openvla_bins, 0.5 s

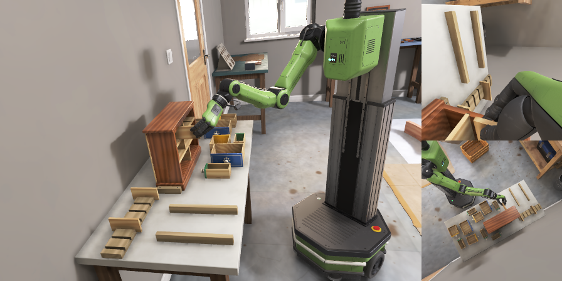R -52 -30 1117, -68 59 43, -7 53 -84, 2, tips 17 36 125, 22 53 127, 5 52 124, -12 50 122. Base. Camera 663, -11 -90 -42

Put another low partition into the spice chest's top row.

104 129 133 129 133 131 0 128 128 128 128 128 128 128 128 128 128 128 128 128 128 128
